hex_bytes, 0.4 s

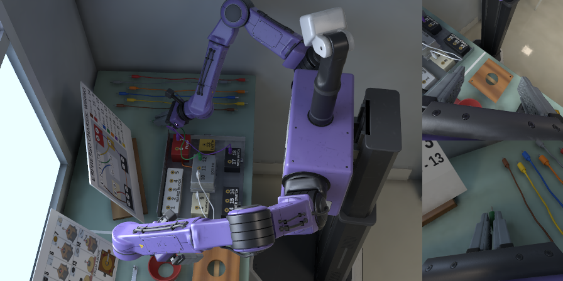R -242 1593 1173, -76 62 18, 24 0 97, 10. L -105 1376 607, 64 70 30, 42 0 -91, 94. Base. Camera 1624, -3 83 56, 100 3 0

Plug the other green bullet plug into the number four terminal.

B446974AF7B77F0826FEA800800800800800800000800800800
